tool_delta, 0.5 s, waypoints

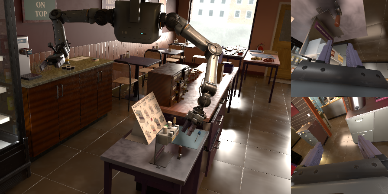R -540 357 1529, -6 24 -97, -97 22 12, 94. L 285 678 1419, -45 86 -26, 50 0 -86, 39. Base. Camera 860, 2 32 95, 100 -6 0

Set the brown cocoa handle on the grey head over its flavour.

R500500500 L523484576510491516500 B500500500
